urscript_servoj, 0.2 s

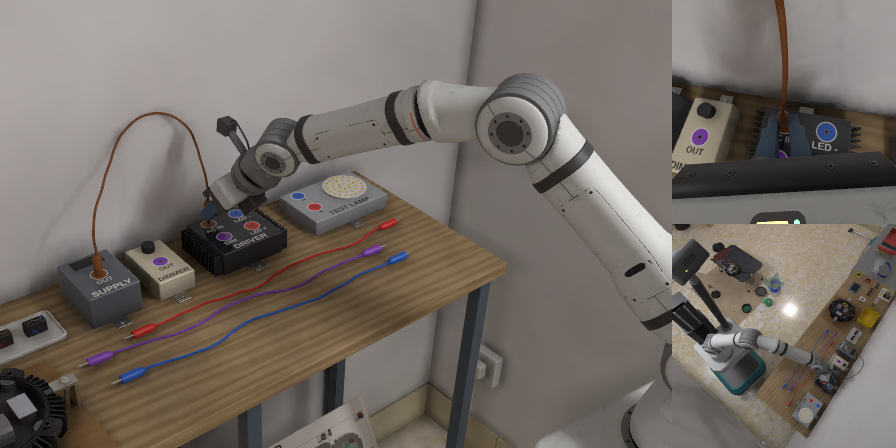R joints -31 43 74 -15 23 20, 751 392 73, 61 25 -75, 38 -93 0, 11. Torso joints 386. Camera -402 916 850, 70 -47 -54, -54 -84 4
servoj([-0.5437, 0.7500, 1.2879, -0.2579, 0.3979, 0.3576])
rq_move(230)
set_torso([0.386])

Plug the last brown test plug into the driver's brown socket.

servoj([-0.5435, 0.7526, 1.2902, -0.2585, 0.3977, 0.3582])
rq_move(255)
